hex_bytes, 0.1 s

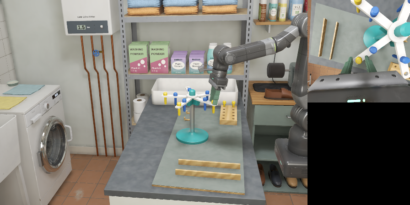R 258 569 1488, -17 98 -3, -14 1 99, 37. Base. Camera 819, -1 36 93, 100 4 0

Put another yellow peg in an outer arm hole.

81D7FF781800800800A96800800800
